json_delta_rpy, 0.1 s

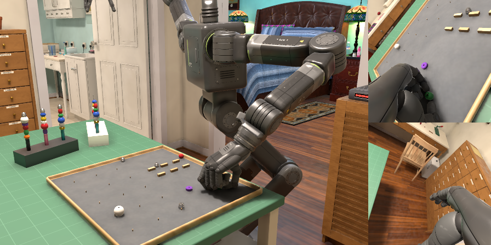R 415 -369 479, 0 0 -100, 100 0 0, 96, tips 15 -12 123, 21 106 124, 4 106 125, -13 107 122, -28 104 102. L 186 583 2, 0 0 -100, -100 5 0, 10, tips 17 -29 107, 18 -65 107, 6 -43 74, -10 -40 66, -21 -39 60. Base. Camera 479 1350 423, -24 -93 -28, -97 26 -1

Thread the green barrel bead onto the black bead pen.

{"left": {"position": {"x": -0.1, "y": -0.5, "z": -0.1}}}
